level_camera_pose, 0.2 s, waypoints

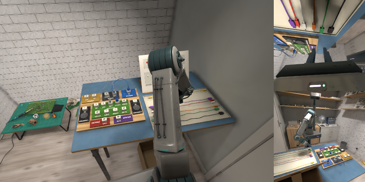R 119 644 513, -69 70 -16, 35 14 -93, 26. Base. Head -16 43. Camera 1549, 0 68 73, 100 0 0
R530661378431570484535514407026 B500500500 E500500

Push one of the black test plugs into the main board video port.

R536665374424563483526505403026
